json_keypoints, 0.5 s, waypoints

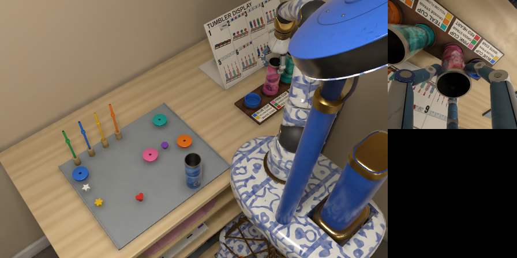R 403 -305 1013, 1 0 -100, -5 100 0, 50, tips 0 -31 146, 29 17 146, -30 18 146. Base. Camera -294 674 2084, 48 -38 -79, -64 -77 -2
{"arm": {"points": [401.7, -305.6, 1133.3, 404.5, -340.2, 1013.2, 401.0, -270.3, 1013.4], "thumb": [0.0, -30.7, 145.7], "index": [28.8, 17.4, 146.1], "middle": [-29.6, 18.0, 145.7]}, "base": [0.0, 0.0, 0.000]}

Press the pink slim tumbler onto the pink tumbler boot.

{"arm": {"points": [401.6, -305.8, 1104.2, 404.1, -333.0, 984.1, 401.4, -278.0, 984.2], "thumb": [0.0, -0.8, 131.7], "index": [-9.8, -5.5, 122.5], "middle": [9.1, -3.2, 121.9]}, "base": [0.1, 0.0, 0.000]}
